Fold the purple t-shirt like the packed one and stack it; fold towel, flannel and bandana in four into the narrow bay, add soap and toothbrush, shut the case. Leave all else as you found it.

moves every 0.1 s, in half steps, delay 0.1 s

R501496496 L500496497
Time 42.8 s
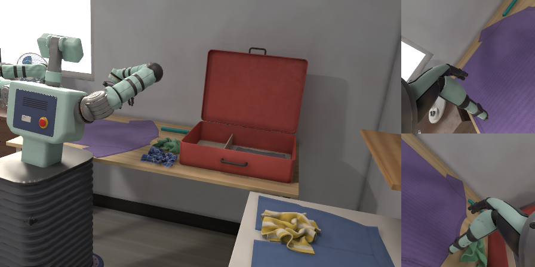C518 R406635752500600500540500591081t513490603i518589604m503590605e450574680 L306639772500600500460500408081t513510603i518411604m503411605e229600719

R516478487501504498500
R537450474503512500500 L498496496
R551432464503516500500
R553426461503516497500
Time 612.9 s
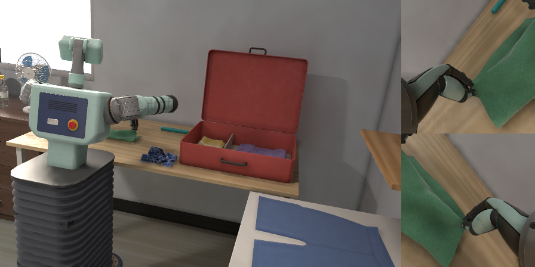C518 R414678774500600500517500598000t512537602i515549604m503547603e469616706 L361678787500600500466499406000t514466603i518454605m503455604e284617741

R508522522 L508522522
R508522522e485512508 L508522522
R505522522 L506522521e521512507
R504514517 L504516517
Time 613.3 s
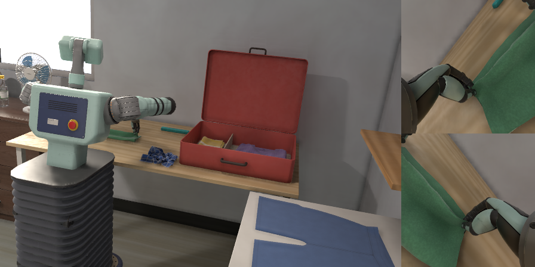C518 R416684779500600500517500599000t512537602i514549604m503547603e466619707 L363684793500600500466499406000t514466603i518454605m503455604e287621742

R503504505 L502504507
R501502498
hold
hold
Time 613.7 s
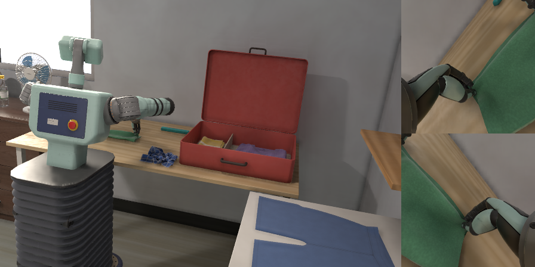C518 R416685781500600500517500598000t512537602i514549604m503547603e465620708 L363685794500600500466500406000t514466603i518454605m503455604e289621743

R500494497 L500490500
R500490497498498499500 L502486501
R501492496 L502488501
hold
hold
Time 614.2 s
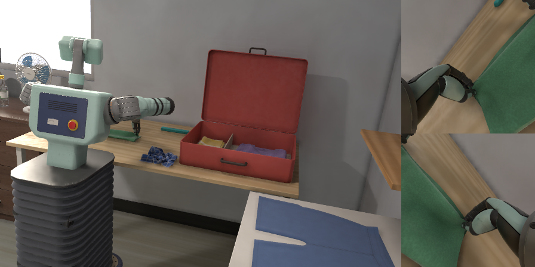C518 R416684781500600500516500599000t512537602i514549604m503547603e465620708 L363684795500600500466500406000t514466603i518454605m503455604e289621743

hold
R500496500t504517492i502487495m501496499 L500496500t502477489i498516492m501506497
R500496503t503515493i502489496 L502496501t501488495i499509496m501502499
R502498504t502509496i502491497m501498499 L503496503t499502500i499498500m500496501
R502498504t501499500i502498500m500502501 L502498504t499505501i498496500m500496501
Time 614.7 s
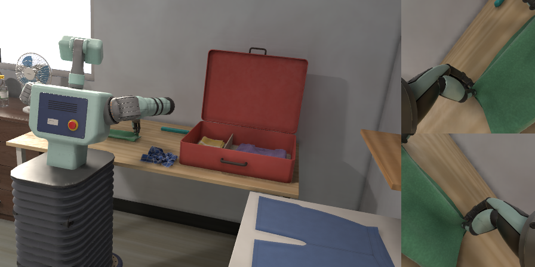C518 R416684781500600500516500599000t512536603i516550604m503548604e464620708 L364684795500600500466500406000t514467603i519454605m504454604e289620743

R500496503t500489502i501504501m500506502 L503498503t499510501i499492500m500492500
R500496503i501503501m500504502 L503496503t499507501i499495500m500496500
R502496504t500485501i500508500m500508500 L502496504t499509500i500492500m500493500
R502496504t500496500i500502500m500502500 L502496504t500503500i500498500m500498500
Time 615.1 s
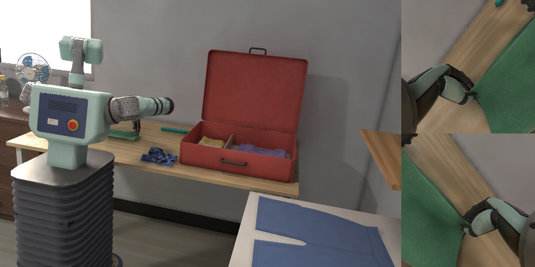C518 R416684783500600500516500599011t513529604i518552605m503552606e464620708 L364684797500600500466500406015t513474604i517447605m504447605e290621743

R502496504t500494500i500506500m500506500 L503496503t500506500i500494500m500494500
R502498504t500499500i500502500m500502500 L503496503t500502500i500498500m500497500
R500498503t500493500i500507500m500507500 L500498503t500506500i500493500m500493500
R502496501m500506500 L500498503t500505500
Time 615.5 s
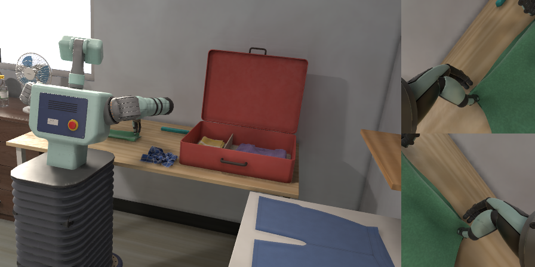C518 R417684784500600500516500599024t513521604i518558605m503557606e463620709 L365684798500600500466500406025t513480604i517442605m503442605e291621743

R500496500t500495500
Ri500502500 L501496498
hold
hold
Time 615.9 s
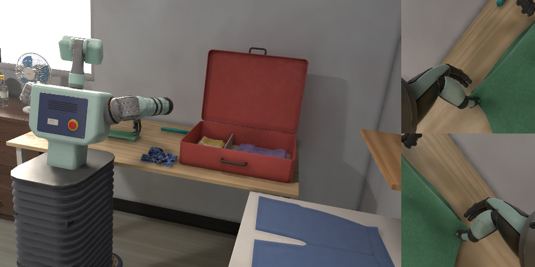C518 R417684785500600500516500599034t513516604i518563605m503563606e463620709 L365684799500600500466500406035t512484604i517437605m503437605e292621744

hold
R501482498 L501482498
R503468500 L501468498
R501462498 L500462500
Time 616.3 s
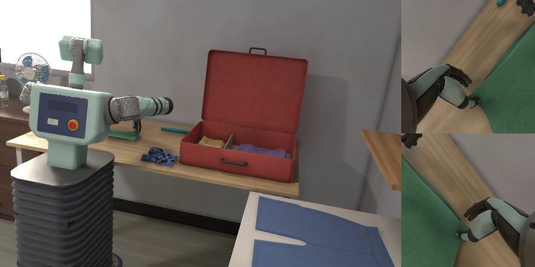C518 R417683785500600500516500599035t513516604i518563605m503563606e463619709 L365682799500600500466500406035t512484604i517437605m503437605e292620744

R500462500 L502462501
R502462501 L502462501
R501466498500498500500t500499500i500501500m500501500 L497464497
R499468492500484500500 L478466492500510500500
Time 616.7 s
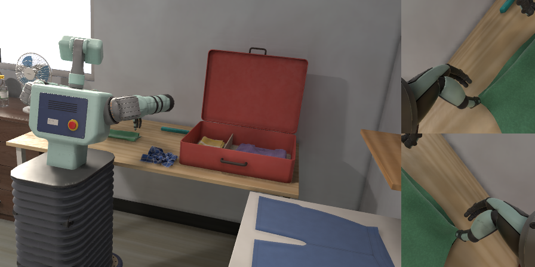C518 R417675786500600500516500599035t513516604i518563605m503563606e464615709 L365675799500600500466500406035t512484604i517437605m503437605e291616744

R498472483500470500500t500498500i500502500m500501500 L456470487500522500500t500501500i500499500m500499500
R499476479500466500500 L446472484500526500500
R499476479502464501500t500498500i500502500m500502500 L444472482500528500500m500499500
R498476480502464501500 L446472484500528500500t500501500
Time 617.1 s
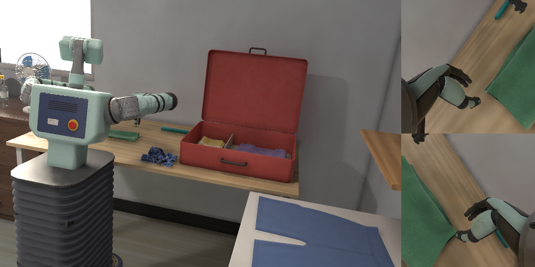C518 R417670783501600500498500600038t513514604i518565605m503564606e469613706 L357669797500600500454500411036t512485604i517436605m503436605e282612740

R498476480500464500500t500498500i500502500 L446472484498526499500i500499500m500499500
R499476479499464502500i500501500e517486488 L446472484498526499500
R499476479499464502500t500498500i500502500m500502500e515488489 L446472484500528500500t500501500m500499500
R499474479500464500500i500501500 L444472482500528500500
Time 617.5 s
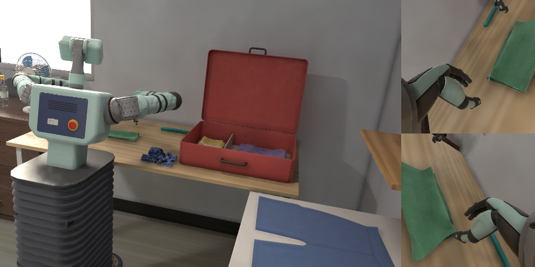C518 R416665779500600501470499595041t513513604i518566605m503566606e474610702 L345663794501600501437501423038t512486604i518435605m503435605e270608734

R498476480500468500500 L449472483500526500500
R500486487500480500500 L471484489499516502500
hold
L500496500
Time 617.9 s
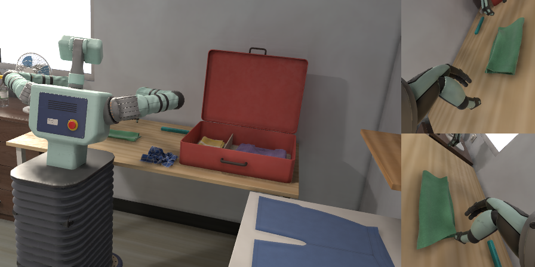C518 R416661775500600501450499586044t512511604i518567605m503568606e477609700 L335658791500600501424501435039t512486604i518435605m503435605e263605727

hold
hold
hold
L501496496
